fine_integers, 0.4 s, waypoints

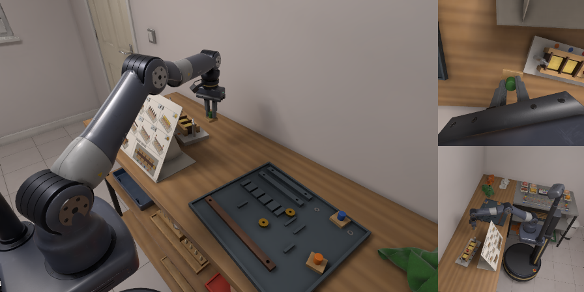R 677 217 159, 0 0 -100, -34 94 0, 20. Base. Camera 69 -512 649, 55 61 -57, 74 -67 0
67748,21741,15855,5418,-30939,25,2036,0,0,0

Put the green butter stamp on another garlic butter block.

67748,21509,15909,5419,-30943,-8,1060,-5,1969,0
